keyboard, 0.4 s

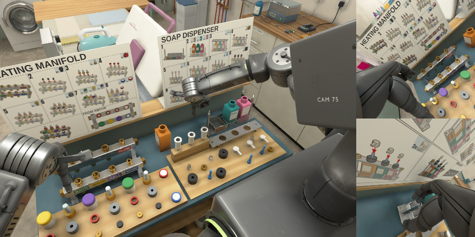R 85 636 716, 1 100 0, 44 -1 90, 45, tips 12 11 105, 20 68 105, 6 68 106, -8 34 56, -18 33 50. L -261 463 299, 0 100 0, 45 0 -89, 81, tips 13 10 103, 18 -89 104, 3 -90 105, -11 -90 102, -24 -88 86. Base. Camera 794, 1 69 72, 100 -1 0

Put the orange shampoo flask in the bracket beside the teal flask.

R> a81 f5 s41 q2
